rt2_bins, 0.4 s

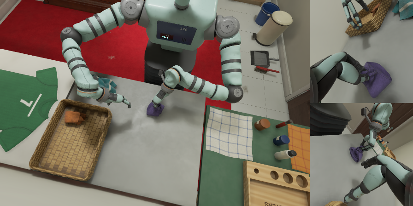R 490 -198 119, 1 0 -100, -18 98 0, 81, tips 13 -11 103, 18 87 105, 3 90 105. L 420 -18 66, 0 0 -100, -89 46 0, 0, tips 13 -28 105, 17 -41 105, 5 -40 107. Base. Camera 798 -2 883, -42 -3 -91, -20 98 6

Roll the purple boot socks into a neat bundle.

0 128 128 128 128 128 128 0 128 128 128 128 128 128 128 128 128 123 129 121 128 127 128 180 126 156 134 129 101 134 128 102 132 128 128 128
